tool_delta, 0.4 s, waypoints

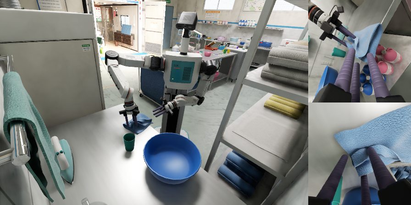R -119 696 855, 15 98 -12, 13 10 99, 60. L 46 678 971, -86 31 -41, -11 67 74, 36. Camera 1591, 3 51 86, 100 -6 0

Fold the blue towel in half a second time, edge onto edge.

R485498500509483500516 L503497475500500500500
